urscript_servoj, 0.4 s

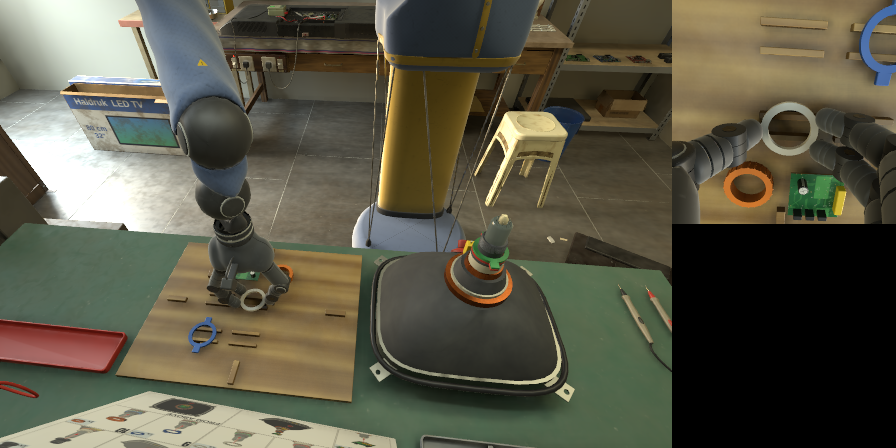R joints 98 44 -125 84 -62 8 -139, 837 -426 41, 0 0 -100, 0 -100 0, 43, tips 0 -30 176, 15 36 178, -15 34 178. Torso joints 718. Base. Camera 1207 -216 625, -71 -9 -70, -11 99 -1
servoj([1.7061, 0.7629, -2.1772, 1.4622, -1.0745, 0.1424, -2.4303])
rq_move(183)
set_thumb([0.000, -0.030, 0.176])
set_index([0.015, 0.036, 0.178])
set_middle([-0.015, 0.034, 0.178])
set_torso([0.718])
set_base([0.000, 0.000, 0.0000])

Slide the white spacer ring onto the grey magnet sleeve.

servoj([1.8073, 0.8124, -2.1535, 1.6758, -1.0612, -0.0304, -2.2924])
rq_move(208)
set_thumb([0.000, -0.025, 0.175])
set_index([0.015, 0.032, 0.177])
set_middle([-0.015, 0.032, 0.177])
set_base([0.000, 0.000, -0.0001])
